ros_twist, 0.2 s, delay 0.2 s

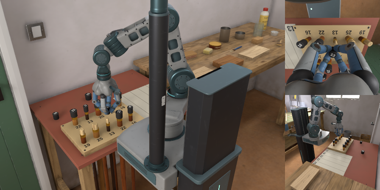R 320 117 138, 0 -1 -100, 73 69 0, 15, tips 0 -16 157, 18 0 156, 0 18 158, -17 0 157. Base. Camera -580 645 827, 66 -54 -51, -64 -77 -2

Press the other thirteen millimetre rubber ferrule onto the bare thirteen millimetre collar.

twist: {linear: {x: -0.009, y: 0.005, z: -0.007}, angular: {x: 0.00, y: 0.00, z: 0.00}}
gripper: {position: 0.001}
thumb: {thumb_x: 0.000, thumb_y: -0.034, thumb_z: 0.022}
index: {index_x: 0.043, index_y: 0.000, index_z: 0.040}
middle: {middle_x: -0.005, middle_y: 0.044, middle_z: 0.038}
ring: {ring_x: -0.044, ring_y: 0.000, ring_z: 0.038}
cmd_vel: {linear: {x: 0.000, y: 0.000}, angular: {z: 0.00}}
